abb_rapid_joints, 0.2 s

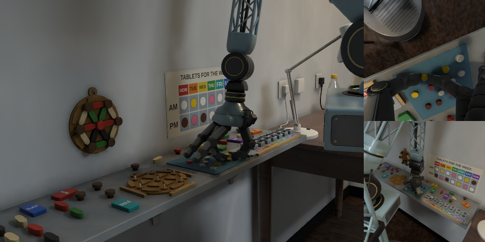R joints 33 31 15 144 -18 3 -48, 441 -94 9, 8 10 -99, 70 70 13, 15, tips 0 -21 157, 30 124 157, 0 18 160, -30 125 157. Torso joints 489. Camera 169 947 340, 37 -91 -19, -93 -37 -4
MoveAbsJ [32.8,31.3,15.3,144.1,-17.7,3.0,-47.6], vmax, fine, tool0;
g_MoveTo 15.1;
Set_thumb [0.0,-20.6,157.0];
Set_index [30.3,124.4,157.0];
Set_middle [0.0,17.8,160.2];
Set_ring [-30.3,124.5,157.0];
Set_torso [489.4];

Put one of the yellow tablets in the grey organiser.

MoveAbsJ [33.0,31.5,15.4,144.1,-17.7,2.8,-47.6], vmax, fine, tool0;
g_MoveTo 8.5;
Set_thumb [0.0,-18.5,157.9];
Set_index [30.3,124.7,156.8];
Set_middle [0.0,12.8,160.2];
Set_ring [-30.3,124.4,157.7];
